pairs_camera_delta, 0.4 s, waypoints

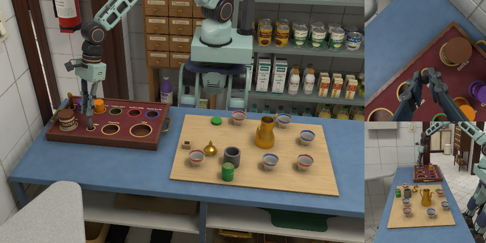R -347 -44 1420, -17 91 38, -81 -35 48, 14. Base. Camera 904, 0 -82 -58

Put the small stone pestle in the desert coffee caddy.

position x=+0 y=+8 z=+6 grip=-7 | base forward=+0 left=+0 turn_left=+0.0
